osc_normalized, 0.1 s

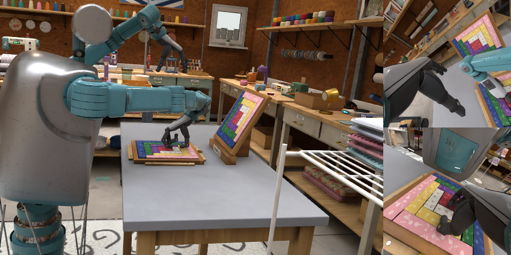R 491 -9 17, -8 -32 -94, -95 30 -2, 16, tips 17 25 107, 18 67 108, 6 45 63. L 510 114 312, 0 0 -100, -100 0 0, 96, tips 15 12 123, 21 -106 124, 4 -106 125. Base. Camera -106 -1160 411, 48 85 -23, 87 -48 8

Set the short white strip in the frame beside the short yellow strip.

[0.000, 0.000, 0.000, 0.000, 0.000, 0.000, 0.61, 0.000, 0.000, 0.000, 0.000, 0.000, 0.000, 0.000, -0.008, 0.015, 0.000, 0.000, 0.000, 0.000, 0.000, 0.000, -1.00, 0.000, 0.000, 0.000, 0.000, 0.000, 0.000, 0.000, 0.000, 0.000, 0.000, 0.000, 0.000]
